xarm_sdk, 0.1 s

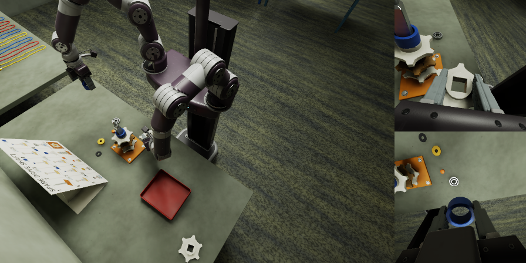R 324 -395 315, 0 1 -100, -3 -100 -1, 47. L 310 -47 159, -32 -76 -57, -92 39 0, 46. Base. Camera 585 408 1001, -45 -27 -85, -57 82 4
right.set_servo_cartesian([324.2, -394.9, 314.7, -179.6, -0.2, -1.6])
right.set_gripper_position(421)
left.set_servo_cartesian([309.8, -47.4, 159.4, -179.7, -55.4, -113.1])
left.set_gripper_position(413)
base.move(0.0, 0.0, 0.0)

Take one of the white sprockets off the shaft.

right.set_servo_cartesian([324.6, -394.9, 314.6, -179.6, -0.2, -1.6])
right.set_gripper_position(332)
left.set_servo_cartesian([299.0, -30.6, 107.4, -178.9, -54.9, -118.1])
left.set_gripper_position(322)
